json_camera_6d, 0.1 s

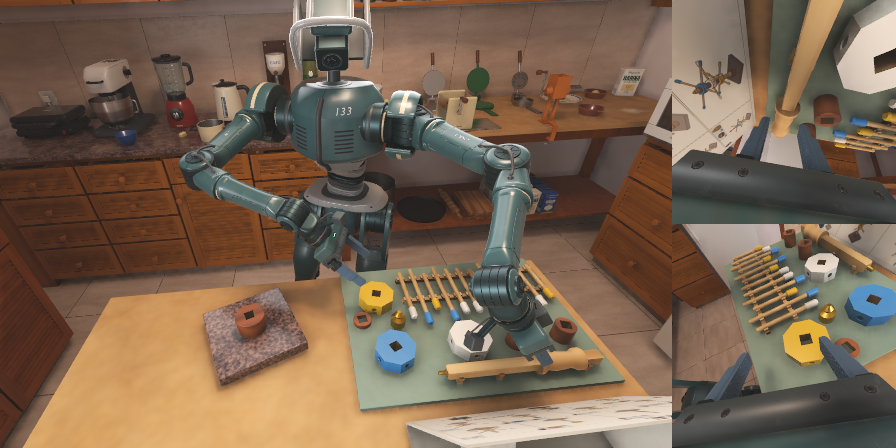R 64 102 848, 77 59 24, -18 56 -81, 94. L 376 231 649, 59 63 50, -8 -57 82, 40. Base. Camera 655, -3 -83 -56
{"right": {"position": [0.064, 0.102, 0.848], "rotation": [0.612, -0.581, -0.537, -0.177, 0.562, -0.808], "gripper": 0.094}, "left": {"position": [0.376, 0.231, 0.649], "rotation": [-0.801, 0.525, 0.288, -0.078, -0.568, 0.820], "gripper": 0.040}, "base": [0.000, 0.000, 0.000]}

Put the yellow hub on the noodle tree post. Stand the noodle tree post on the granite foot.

{"right": {"position": [0.069, 0.115, 0.828], "rotation": [0.611, -0.578, -0.542, -0.185, 0.561, -0.807], "gripper": 0.094}, "left": {"position": [0.375, 0.230, 0.650], "rotation": [-0.804, 0.526, 0.277, -0.085, -0.563, 0.822], "gripper": 0.040}, "base": [0.000, 0.000, 0.000]}
